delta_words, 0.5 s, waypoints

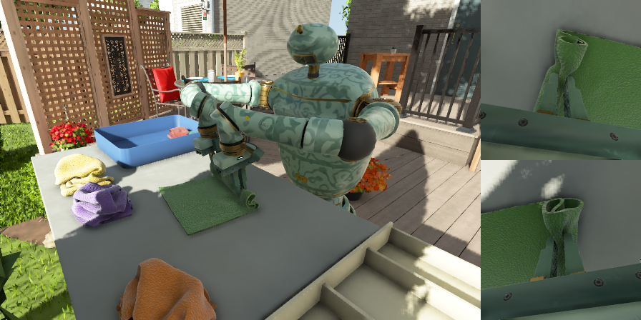R -65 382 827, 20 98 4, 78 -19 60, 11. L 3 380 697, 14 98 14, -82 19 -53, 10. Base. Camera 1232, 0 39 92, 100 -1 0

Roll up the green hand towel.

R left 15 down 13 near 9 tipaway 6 ccw 1 tipright 9 open 14 L left 16 down 12 near 10 tipaway 6 cw 1 tipright 9 open 15 B500500500
